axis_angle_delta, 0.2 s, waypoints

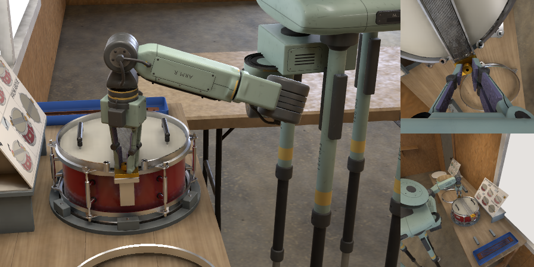R 654 285 1008, 0 0 -100, -86 51 0, 20. Base. Camera 826 1581 1658, -23 -88 -41, -97 25 1

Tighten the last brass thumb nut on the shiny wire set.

position: 0.0 0.0 0.1; rotation: 0.13 0.00 -0.99 0.4; gripper: 1.2
